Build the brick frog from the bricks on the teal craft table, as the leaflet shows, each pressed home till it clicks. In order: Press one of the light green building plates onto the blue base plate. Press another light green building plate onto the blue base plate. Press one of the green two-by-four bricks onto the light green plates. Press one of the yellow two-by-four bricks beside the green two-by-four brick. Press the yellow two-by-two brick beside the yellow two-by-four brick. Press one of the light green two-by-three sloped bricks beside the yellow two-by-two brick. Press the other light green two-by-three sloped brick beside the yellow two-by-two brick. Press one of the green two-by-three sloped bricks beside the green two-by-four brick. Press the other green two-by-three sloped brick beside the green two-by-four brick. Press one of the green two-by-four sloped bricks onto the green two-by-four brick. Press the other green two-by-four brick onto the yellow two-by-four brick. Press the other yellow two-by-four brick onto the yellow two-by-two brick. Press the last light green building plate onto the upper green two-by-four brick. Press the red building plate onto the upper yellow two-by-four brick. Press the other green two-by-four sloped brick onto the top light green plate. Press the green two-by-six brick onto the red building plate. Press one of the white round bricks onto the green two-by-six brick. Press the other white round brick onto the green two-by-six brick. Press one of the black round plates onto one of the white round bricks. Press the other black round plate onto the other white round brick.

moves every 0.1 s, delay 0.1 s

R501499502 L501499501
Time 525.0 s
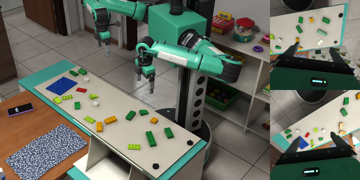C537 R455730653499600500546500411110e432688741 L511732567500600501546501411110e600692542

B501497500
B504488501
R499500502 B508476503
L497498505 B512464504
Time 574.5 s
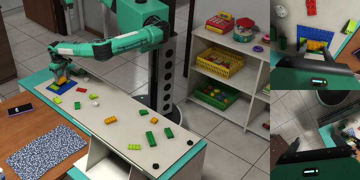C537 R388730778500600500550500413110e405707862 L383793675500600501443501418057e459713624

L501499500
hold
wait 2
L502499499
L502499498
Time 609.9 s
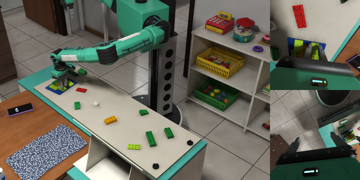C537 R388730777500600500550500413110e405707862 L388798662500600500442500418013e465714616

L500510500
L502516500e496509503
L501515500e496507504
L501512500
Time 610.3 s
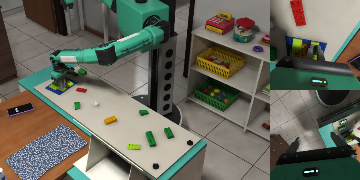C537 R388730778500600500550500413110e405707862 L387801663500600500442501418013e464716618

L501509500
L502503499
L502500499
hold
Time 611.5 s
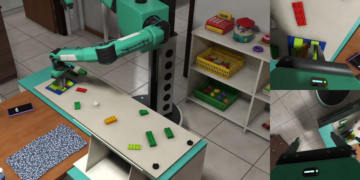C537 R388730777500600500550500413110e405707862 L387797662500600500442501419013e464713617

L524480470500518500500e525488477
L532489460500524500500e534492471
L536495454500528500500e539498469
L536498452500529499500e541500471
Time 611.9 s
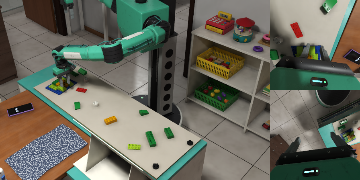C537 R388730777500600500550500413110e405707862 L396788651500600500424500435038e475708607

L536501453500528499500e541501474
L532506460500525499500
L526512468500520500500
L517518479500513500500
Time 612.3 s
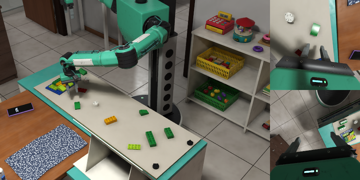C537 R388730777500600500550500413110e405707862 L409789632500600500405500469038e492708596

L508520490500506500500
L502516497
hold
L501501500500500500500
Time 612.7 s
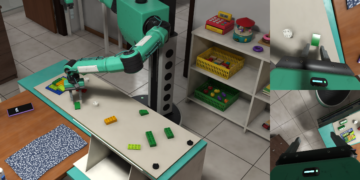C537 R388730777500600500550500413110e405707862 L414797626500600500402500481038e497712593

hold
L501499500
hold
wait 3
L501503501500501500500
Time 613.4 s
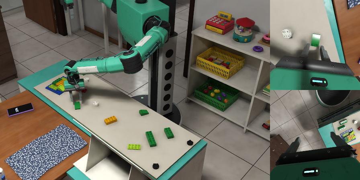C537 R388730777500600500550500413110e405707862 L413797626500600500402500481038e496713593

L501508502
L501509502
L501508501e496501502
L501505500e495502502
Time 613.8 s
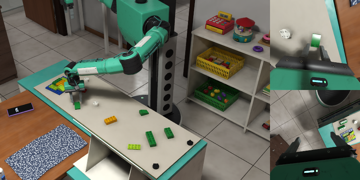C537 R388730777500600500550500413110e405707862 L413800627500600500402500482038e496714594

L501503499e498501501
Le498500501
L501501500
hold
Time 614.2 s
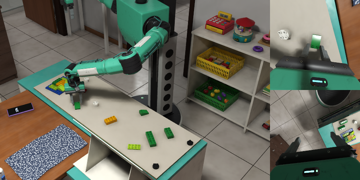C537 R388730777500600500550500413110e405708862 L413802627500600500402500482038e495714594

L501500500500500500462
hold
L501499500
hold
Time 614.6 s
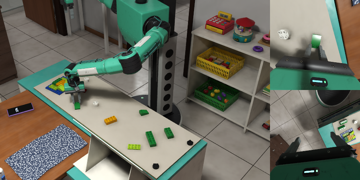C537 R388730777500600500550500413110e405708862 L413802627500600500402500482024e495714594

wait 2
L501490501
L500481503
L495475512500496501500
L489477524500492500500
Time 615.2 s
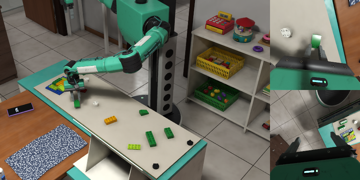C537 R388730777500600500550500413110e405708862 L413798627500600500402500482024e495712594

L482483539500487500500
L476490549500484500500e462495522
L474496554500482500500e459497526
L473498554500482501500e457501530
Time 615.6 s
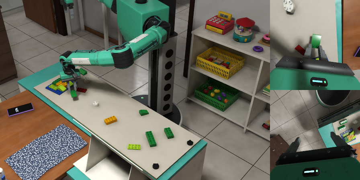C537 R388730777500600500550500413110e405707862 L406791642500600500406500465024e485709600

L474500555500481501500e458503533
L474499555500481501500e460504535
L474499555501482501500e462505537
L474499554501482501500e464503540
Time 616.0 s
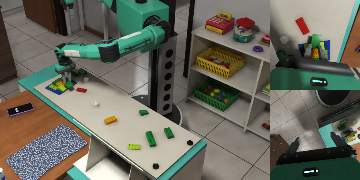C537 R388730777500600500550500413110e405707862 L393791668500600500421500439024e468709613

L476499550500483501500
L478499544500485501500
L484501533501489501500
L490503522501492501500
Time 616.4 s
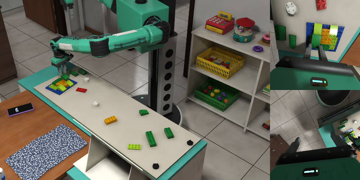C537 R388730778500600500550500413110e405708862 L383791688500600501437500422024e455711630

L496503510
L500501503
hold
hold
hold
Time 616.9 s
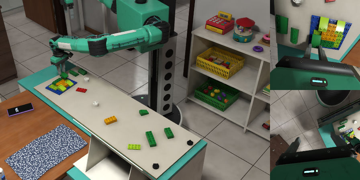C537 R388730777500600500550500413110e405708862 L382792693499600501441501419024e452713634

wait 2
L500505501
L498512502500500499500e495507508
L498513501
L499509500
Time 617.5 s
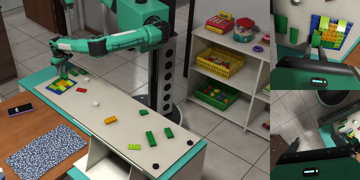C537 R388730777500600500550500413110e405707862 L381795693500600501441501419024e451714635

L499506499
L498503499500500501509
L500506499
L501509499
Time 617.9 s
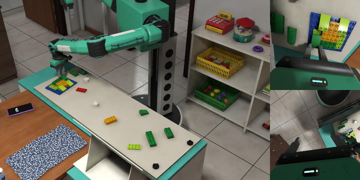C537 R388730777500600500550500413110e405706862 L380798693500600501441501419025e450716637

L502513499501500502500
L503516499503500504500
L503517499
L502515500
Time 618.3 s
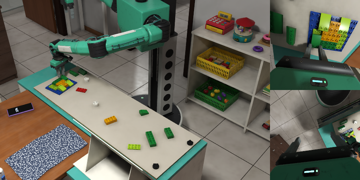C537 R388730778500600500550500413110e405706862 L380799693497600503441500419025e451717635

L502508500499500498500
L502501500498500496500
L502499500498500497500
hold
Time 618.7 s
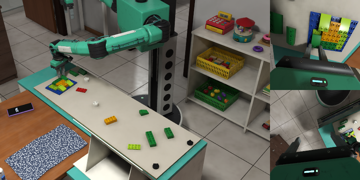C537 R387730777500600500550500413110e405706862 L380799693499600502441501419025e451717636

hold
hold
hold
hold
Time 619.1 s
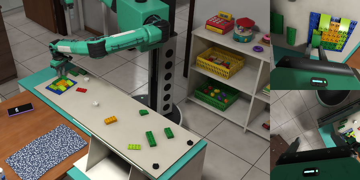C537 R388730777500600500550500413110e405706862 L380799693500600501441501419025e451717636

L501499500500500500513
hold
hold
hold
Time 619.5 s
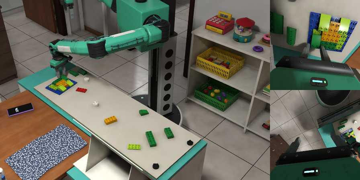C537 R388730777500600500550500413110e405706862 L380799693500600501441501419038e450717636

L504495498500499500500
L509488494500498500500
L520486486500496500500
L534490477500492500500
L546495469500489500500e530488459
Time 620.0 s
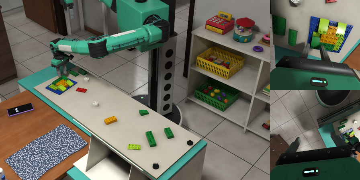C537 R388730778500600500550500413110e405706862 L384795690500600501444501417038e453714632

L553498465500488500500e536489456
L556499463500488500500e540490457
L557501463500488500500e544494458
L556500463500487499500e547493461
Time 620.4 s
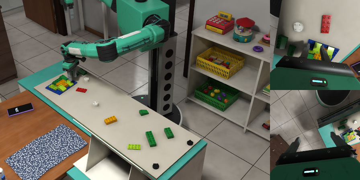C537 R388730777500600500550500413110e405706863 L404794676499600501458500409038e468709614

L556499462500487499500e551494463
L557500462500487499500e554496466
L557500462500487500500e558496469
L557500463500488500500
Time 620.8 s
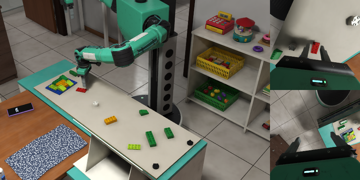C537 R388730777500600500550500413110e405707862 L426794660499600501475501403038e489707598

L557500462500488499500
L556500462500487499500
L556500463500487499500e571502485
L556500463499487499500e572503491
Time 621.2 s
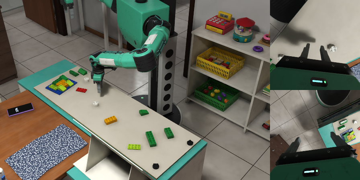C537 R388730777500600500550500413110e405707862 L449794645499600501493501400038e517707587

L556499463499487499500e578506496
L556500463500488499500e581511503
L556500463500488500500e583513511
L556500463500487500500
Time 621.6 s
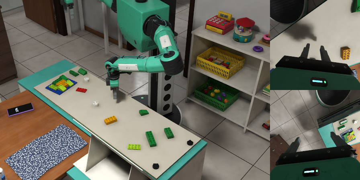C537 R388730777500600500550500413110e405706863 L472794629499600501512501401038e550710585

L556500464500487499500
L553500465500488499500
L550500467499489499500
L541503472499491499500
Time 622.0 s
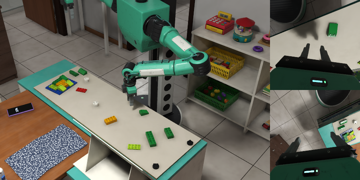C537 R388730777500600500550500413110e405706862 L495794613499600501529501404038e584717595

L529507480499493499500
L516508489e514508511
L507504495500499500500e507505505
hold
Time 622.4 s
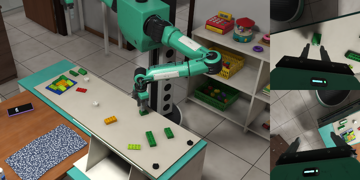C537 R388730777500600500550500413110e405706862 L508797604500600500539500408038e599722604

hold
hold
hold
L500499501
hold
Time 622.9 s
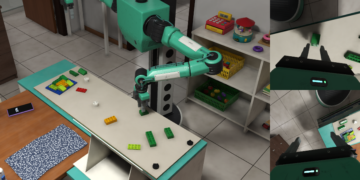C537 R388730777500600500550500413110e405706862 L508797604500600500539500408038e599722605

L500499501
hold
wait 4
L501504501
L501508501
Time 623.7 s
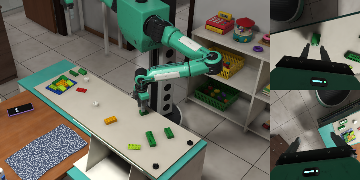C537 R388730777500600500550500413110e405706862 L508797604500600500539500408038e599722604

L501508500
L500506500
L500504501
L501503501
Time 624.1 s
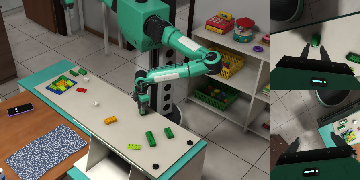C537 R388730777500600500550500413110e405706862 L508800604500600500539500408038e598722604

hold
hold
L500500501500500500462
hold
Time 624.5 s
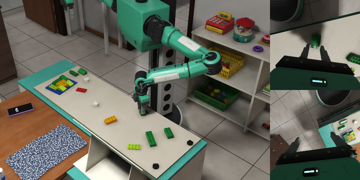C537 R388730777500600500550500413110e405706862 L508801604500600500539500408038e598722604

hold
L501499500
hold
hold
hold
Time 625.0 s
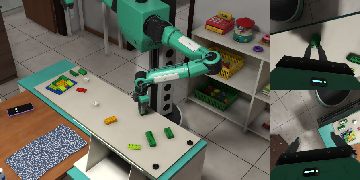C537 R388730777500600500550500413110e405706862 L508801604500600500539500408024e598722604

L500490501
L497480502500501500500
L487474507500503500500
L474476513500506500500
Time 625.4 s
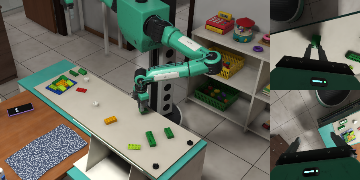C537 R388730777500600500550500413110e405706862 L507796604500600500538500408024e598722604

L458483520500509500500
L448490524500510500500
L444495527500511500500
L443497527500512501500e422480474
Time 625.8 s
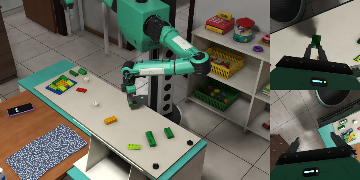C537 R388730777500600500550500413110e405706862 L488790613500600500526500403024e581716593

L443499527500512501500
L443498527500512501500
L444499528500512501500
L443499527500512501500e424490500
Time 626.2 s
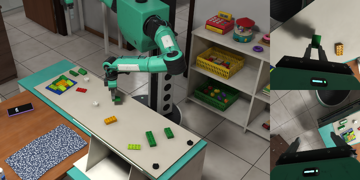C537 R388730777500600500550500413110e405707862 L467790623500600500511500401024e548709585

L443499527500512500500e426492505
L443498526500512501500e431495510
L444499527500512501500e435500514
L443499526500512501500e437500518
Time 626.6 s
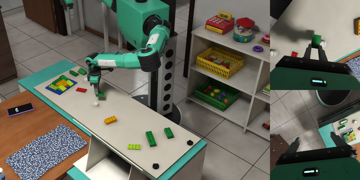C537 R388730777500600500550500413110e405706862 L443790635500600500493500400024e518706587

L443499526500512501500e441501521
L443499526501512501500e443503525
L444499526500511501500e447505527
L444499526500511501500e448505531
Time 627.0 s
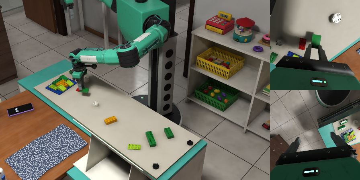C537 R388730777500600500550500413110e405706862 L416790648500600501474501403024e492706596

L443499526500512501500
L443498526500512500500
L443498526500512500500
L444499525500512501500e457510544
